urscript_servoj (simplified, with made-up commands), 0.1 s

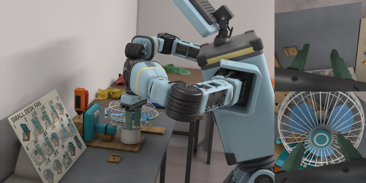R joints 121 22 -93 100 -81 89 32, 462 -57 235, 0 0 -100, -71 71 0, 70. L joints 117 70 -87 126 97 -96 -144, 383 316 232, 0 0 -100, 35 94 0, 46. Torso joints 453. Base. Camera 121 1691 734, 17 -95 -26, -98 -19 5
right: servoj([2.1145, 0.3890, -1.6315, 1.7383, -1.4100, 1.5464, 0.5574])
right: rq_move(92)
left: servoj([2.0338, 1.2223, -1.5120, 2.2034, 1.6873, -1.6673, -2.5067])
left: rq_move(149)
set_torso([0.453])
set_base([0.000, 0.000, 0.0000])

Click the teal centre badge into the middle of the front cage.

right: servoj([2.1476, 0.4965, -1.6055, 1.8301, -1.3755, 1.5839, 0.5477])
left: servoj([2.0339, 1.2213, -1.5120, 2.2042, 1.6873, -1.6675, -2.5050])
set_base([0.000, 0.000, -0.0001])
